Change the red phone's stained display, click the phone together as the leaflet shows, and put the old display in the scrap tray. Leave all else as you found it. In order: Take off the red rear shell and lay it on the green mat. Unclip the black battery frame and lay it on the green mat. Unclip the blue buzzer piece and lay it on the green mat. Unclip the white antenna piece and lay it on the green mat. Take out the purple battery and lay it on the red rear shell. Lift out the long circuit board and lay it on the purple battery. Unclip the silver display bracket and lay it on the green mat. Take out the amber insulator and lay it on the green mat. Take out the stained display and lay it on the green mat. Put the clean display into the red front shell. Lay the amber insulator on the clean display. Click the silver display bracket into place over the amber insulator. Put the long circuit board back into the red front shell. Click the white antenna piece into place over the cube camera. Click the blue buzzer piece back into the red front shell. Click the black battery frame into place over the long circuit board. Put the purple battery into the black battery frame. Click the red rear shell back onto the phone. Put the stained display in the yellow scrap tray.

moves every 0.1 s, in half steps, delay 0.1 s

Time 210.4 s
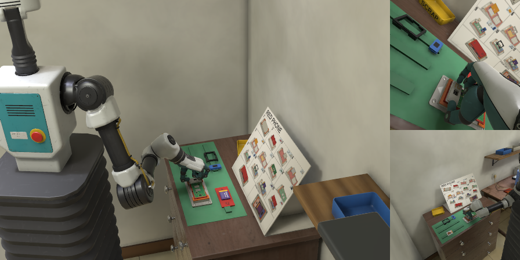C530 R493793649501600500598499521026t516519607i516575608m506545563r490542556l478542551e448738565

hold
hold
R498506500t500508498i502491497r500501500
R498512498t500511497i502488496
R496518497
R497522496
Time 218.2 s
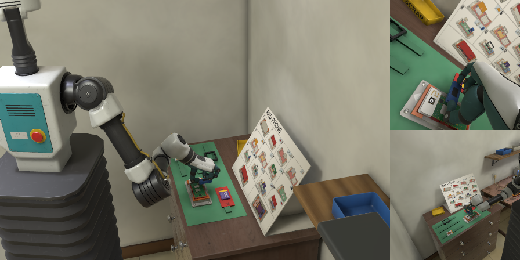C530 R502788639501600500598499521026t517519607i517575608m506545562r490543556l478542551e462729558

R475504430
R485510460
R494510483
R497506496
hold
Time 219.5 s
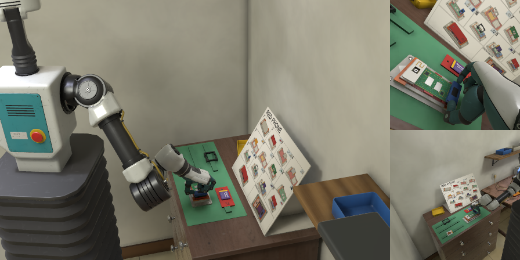C530 R498791626501600500598499521026t517519607i517575608m506545562r490543556l478542551e463721543

hold
R498498502
R496502503
R496506503
R497506504500498500500
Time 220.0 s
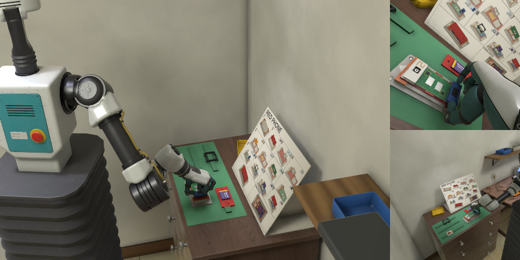C530 R498791626501600500598499521026t516519607i517574608m506545562r490543556l478542551e463722544

R498504502
R498504502
hold
hold
hold
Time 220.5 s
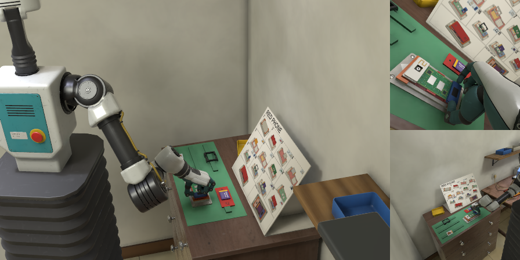C530 R497793626501600500598499521026t516519607i517574608m506545562r490543556l478542551e462722544

R500498502500504500500
R498496502
R497498504500504500500
hold
R498500502
hold
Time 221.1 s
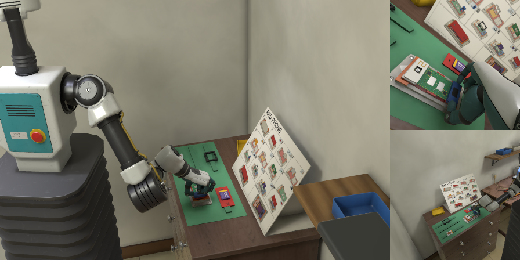C530 R497792627501600500598499519026t516519607i517574608m506545562r490543556l478542551e461723545

hold
R498506500t501510497i501490497m500500501
R498512500t501512497i501489496
R496518497
R496522497
R498520498t501511498
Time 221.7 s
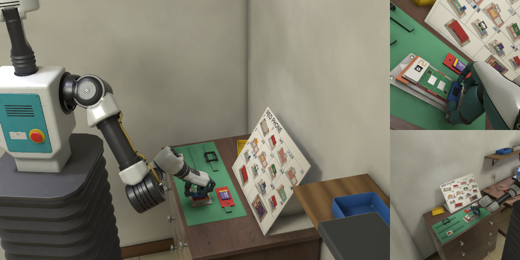C530 R497793626502600501598498519026t516520606i516576606m506545563r490543556l478542551e460724545

hold
R498518498
hold
hold
R498512498t502517496i503482495
R500506500t502523493i504477492
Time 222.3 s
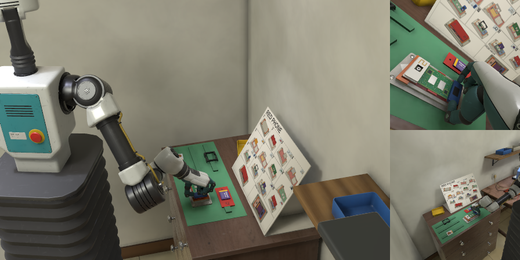C530 R497794626502600501598498519026t516520606i516576606m506545563r490543556l478542551e460724545

R500502500
R500498502t502518495i503482494
R500498502t500506498i500494498
Rt499499499i499502499
Rt499497500i499504501
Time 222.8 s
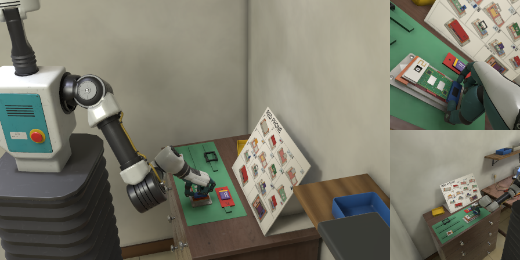C530 R497793626501600500598499519026t516519607i517575607m506545563r490543556l478542551e461723545

Rt499497501i499504503
Ri500502502
Rt500498501
hold
R498498502
Rt500498501
hold
Ri499501500m500499505r500498503l500499501
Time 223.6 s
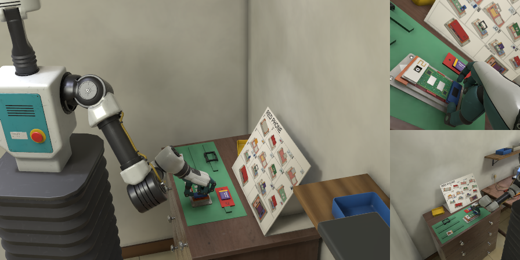C530 R497793626501600500598499519032t516515608i516578609m506545563r490543556l478542551e461723545

R497496504t500499501i499501501m500500506r500497504l501498505
R499486508m500500506r500499505l500499504
R500478518m500500505r500499503l500499503
R506482547m500499505r500500502l500500502
R512492578r500500502
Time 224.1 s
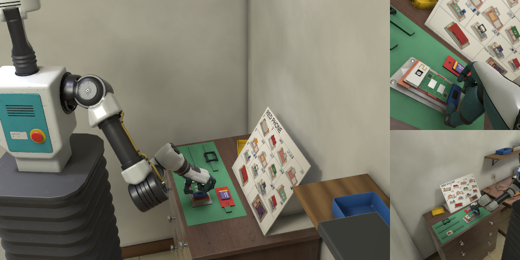C530 R498791629501600500598499519033t516514609i515579610m506544571r490541561l478540556e462723545

R517496603r500500502l501500502
R516498611r500500502
R517496613m500500501r500500502l500500502
R518496611r500500502
R517496613r500500502
